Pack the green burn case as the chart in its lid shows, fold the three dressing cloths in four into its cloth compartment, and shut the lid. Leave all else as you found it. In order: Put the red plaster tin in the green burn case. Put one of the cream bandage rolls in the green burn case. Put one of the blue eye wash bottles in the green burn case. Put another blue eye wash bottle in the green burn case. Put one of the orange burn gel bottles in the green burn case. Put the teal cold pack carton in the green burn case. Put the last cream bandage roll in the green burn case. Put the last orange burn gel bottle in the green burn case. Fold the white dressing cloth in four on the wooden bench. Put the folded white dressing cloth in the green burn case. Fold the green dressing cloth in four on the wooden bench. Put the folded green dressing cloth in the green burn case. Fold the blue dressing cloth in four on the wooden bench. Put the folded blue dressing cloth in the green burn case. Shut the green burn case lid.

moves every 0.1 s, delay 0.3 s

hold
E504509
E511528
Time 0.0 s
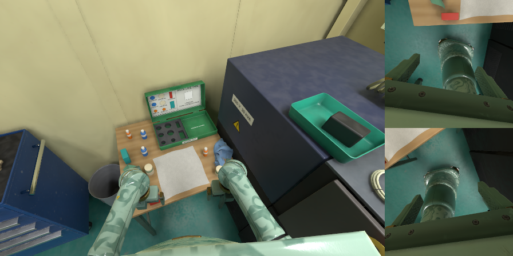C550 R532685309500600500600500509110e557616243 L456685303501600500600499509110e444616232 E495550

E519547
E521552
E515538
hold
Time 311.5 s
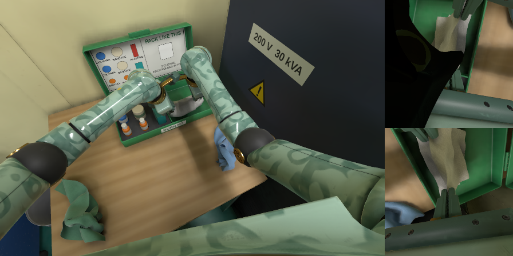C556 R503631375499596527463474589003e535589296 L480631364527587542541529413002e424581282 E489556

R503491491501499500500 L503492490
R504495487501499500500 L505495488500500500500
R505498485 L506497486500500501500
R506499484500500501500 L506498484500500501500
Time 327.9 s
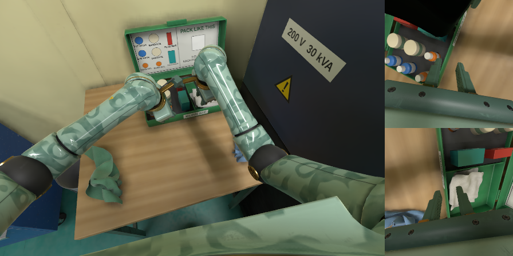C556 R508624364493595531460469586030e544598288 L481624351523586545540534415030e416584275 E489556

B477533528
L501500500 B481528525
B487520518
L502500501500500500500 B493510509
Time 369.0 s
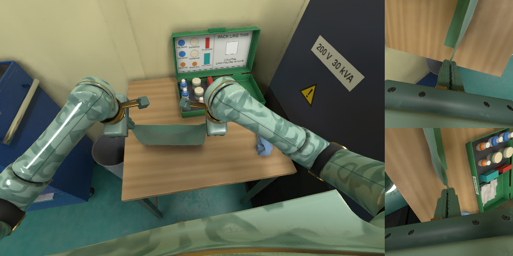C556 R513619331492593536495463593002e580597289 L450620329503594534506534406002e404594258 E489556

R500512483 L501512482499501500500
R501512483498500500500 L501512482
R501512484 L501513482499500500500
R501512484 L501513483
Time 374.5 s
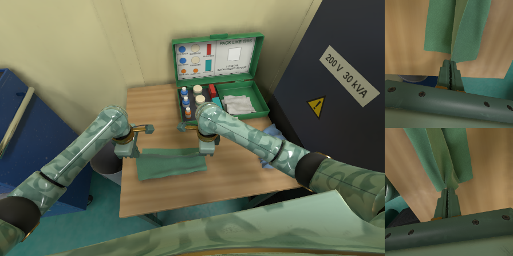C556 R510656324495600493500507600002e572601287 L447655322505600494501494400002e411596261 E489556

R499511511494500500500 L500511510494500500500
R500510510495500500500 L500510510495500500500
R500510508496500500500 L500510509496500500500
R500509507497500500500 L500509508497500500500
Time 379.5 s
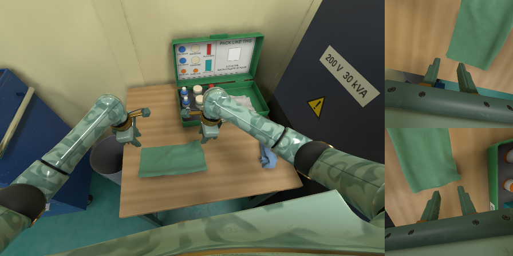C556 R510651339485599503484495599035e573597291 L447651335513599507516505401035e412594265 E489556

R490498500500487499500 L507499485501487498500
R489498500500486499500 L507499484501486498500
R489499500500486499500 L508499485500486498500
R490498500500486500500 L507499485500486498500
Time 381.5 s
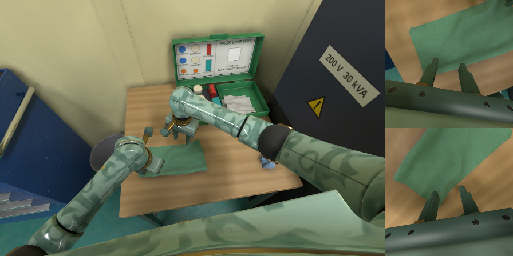C556 R489655337494600493408497539041e551591300 L466655313508596528592503461041e419609239 E489556

R489508496501484500500 L516509498503485499500
R490509496501484499500 L516509498502484499500
R489509496501485499500 L516509498502485499500
R490508496500487499500 L513507498503486499500
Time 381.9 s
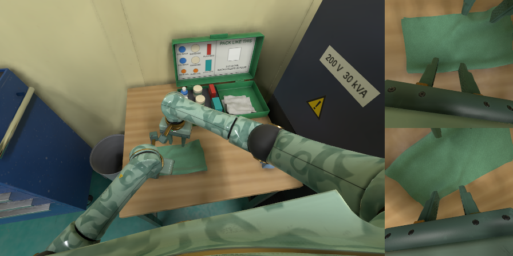C556 R484659336497600492401498515041e543590299 L473659312503594534599502485041e429612235 E489556

R492506497500488499500 L511506498503488499500
R494504498501491500500 L509505499502492499500
R496502499501494500500 L506503499501495499500
R498501499
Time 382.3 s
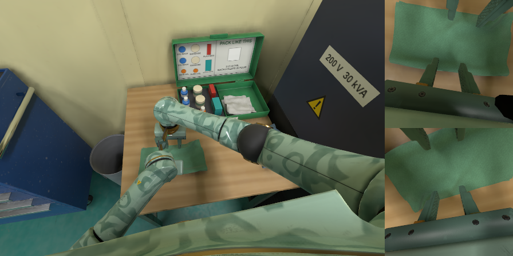C556 R480663334500600492400500497041e537589299 L479662312498593536600501504041e436613234 E489556

L501500500500499500500
hold
hold
R500502500 L500501500
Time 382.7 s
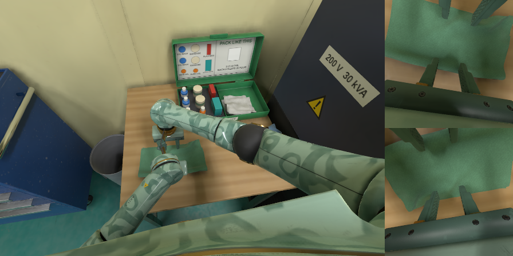C556 R478664334501600493401500489041e535588298 L481664312496593537599500510041e440613233 E489556

R500504499 L500503500
R500508499 L500506500
R500510499 L500508500
R500511499 L500509499
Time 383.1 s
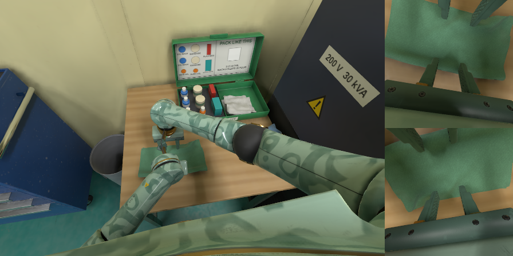C556 R478664334501600493401500489041e534588298 L481664312496593537599500511041e440613233 E489556

R500510499 L501508500
R500508500 L500506500
R500506500500500501500 L500504500500500500497
R500505500 L500504499
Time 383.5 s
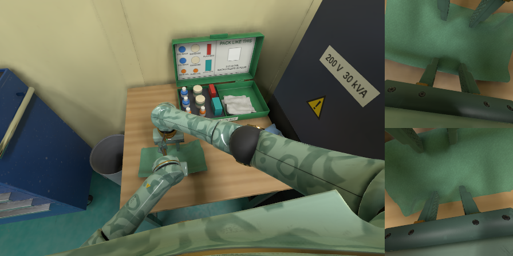C556 R479669333501600493401500489041e532588297 L481668312496593537599500511041e440613233 E489556

R500504500 L500503499
L500502500
R500501500500500500497 L500502500
R500500500500500500509
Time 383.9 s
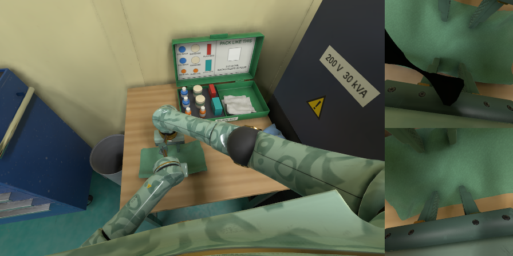C556 R478671334500600493401499489041e531588296 L481670312496593537599500511038e440613234 E489556

L500501499500500500503
hold
hold
hold
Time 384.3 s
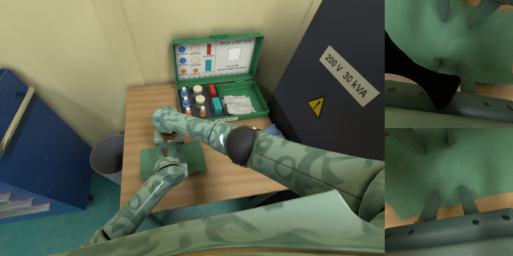C556 R478672334500600493401499489040e530588296 L481670312496593537599500511038e440613234 E489556

hold
R500501500
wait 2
R500502500
hold
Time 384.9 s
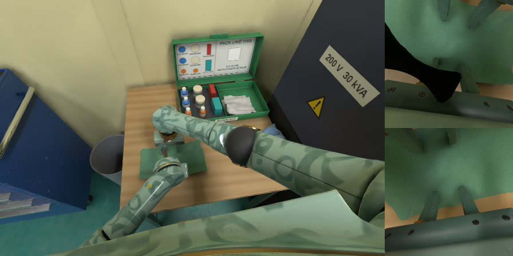C556 R478672334500600493401499489040e530587296 L481670312496593537599500510041e440613234 E489556

R500503499
hold
hold
R501503499500500500496 L500501500500500499495
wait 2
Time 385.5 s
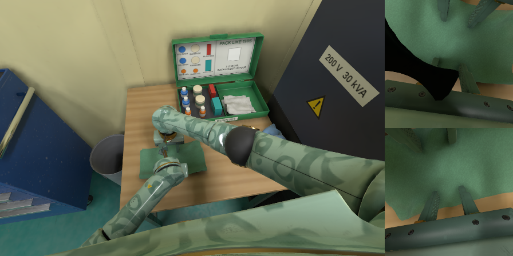C556 R478672334500600493401499489040e529587296 L481670312496593537599500510041e439613234 E489556

hold
R501503499499500500496 L500501500500500500496
hold
R501503499500500500497 L500501500500500500497
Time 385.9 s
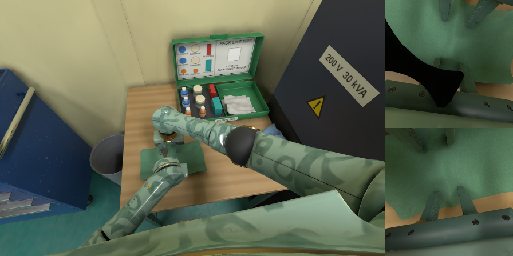C556 R478672334500600494401499489036e529588296 L481670312496593538599500510036e439613234 E489556

hold
R501503499500500500497 L500501500499500500497
hold
hold
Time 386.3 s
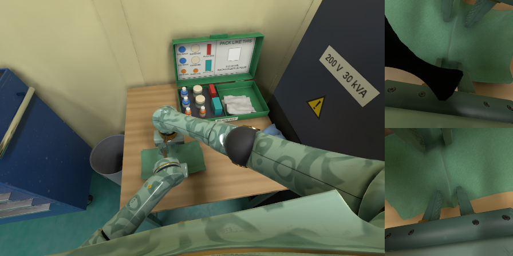C556 R478672334500600494401499489030e530588296 L481670312496592538599500510029e439613234 E489556

hold
R501503499499500500495 L500501500500500500496
hold
hold
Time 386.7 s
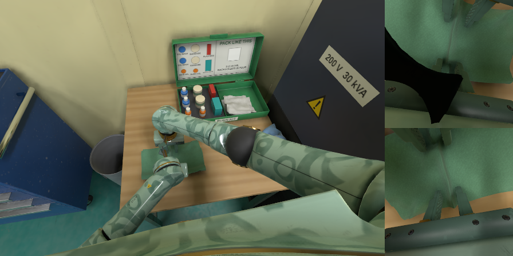C556 R478672334500600494401499489028e530588296 L481670312496593537599500510026e439613234 E489556

hold
R501503499500500500495 L500501500500499500496
hold
L501501500500500500497
hold
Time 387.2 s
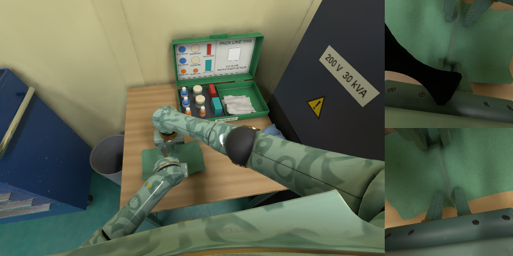C556 R478672334500600493401499490019e530588296 L481670312496593537599500510019e440613234 E489556

R501503499499500499495 L500501500500500499497
hold
hold
R501503499500500500500
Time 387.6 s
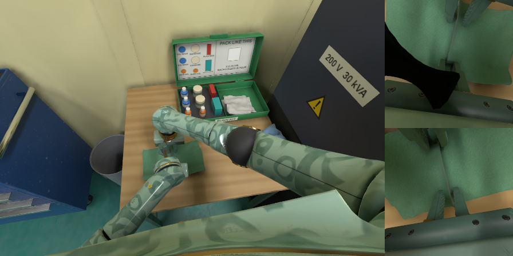C556 R478672334500600494401499489019e530588296 L481670312495593538599501511016e440613234 E489556

hold
hold
R501502499500500500497 L500501499500500500497
L500500499
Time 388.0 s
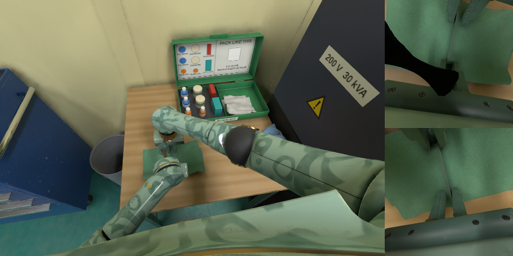C556 R478672334500600493401500490014e529587296 L481670312496593538599500511013e439613234 E489556

R501501500499500500497 L500500500499500501497
hold
R501501499500500500497 L500500500500500500497
hold
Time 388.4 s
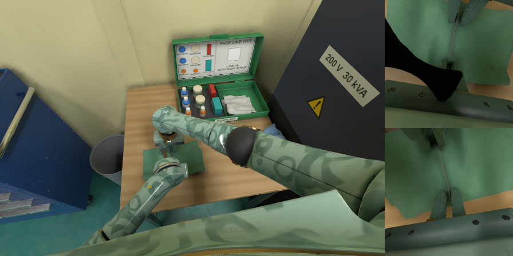C556 R478672334500600494401499490012e530588296 L481670312496592538599499511011e439613234 E489556

hold
hold
hold
R500500500 L500499500500500500508
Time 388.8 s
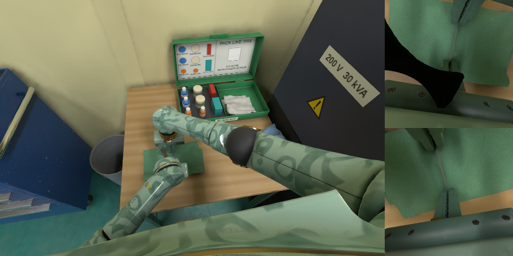C556 R478672334500600493401499490002e530588296 L481670312496593538599500511004e440613234 E489556

R500498500 L499497500
R499494500 L499495500
R499491500 L498492500
R498488500 L498489500500500500508
R498487500 L498488500500500500508
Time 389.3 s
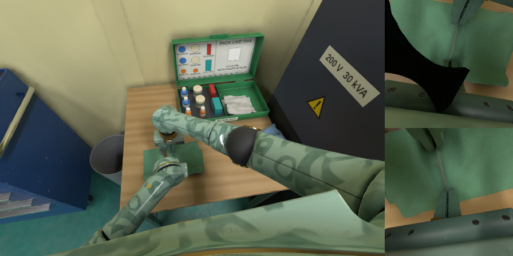C556 R478671334500600493401499490002e530588296 L481669312496593538599500511004e440613233 E489556

R498486500 L497488500
R498486501 L498488500
R498488501 L498488501
R498490500 L498490501
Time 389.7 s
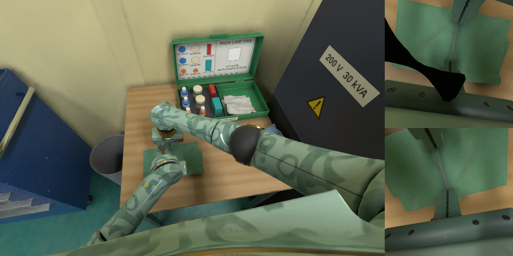C556 R477666334500600493401499490002e532588297 L480665312496593538599500511003e440613233 E489556

R499492500 L499493500e498500502
R499495500 L500496499
R499497500 L500498500
hold
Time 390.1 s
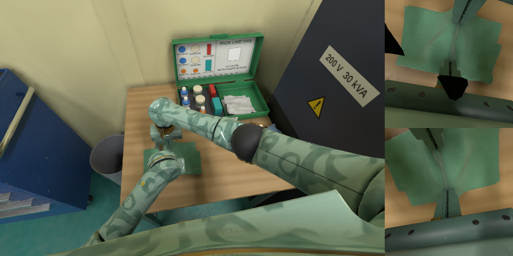C556 R477661334500600493401499490002e534587298 L479660312496593538599500511003e440613232 E489556

hold
R500500499
L500499499
R500497500 L499496499
R499493500 L498493500
R497488500 L496489500
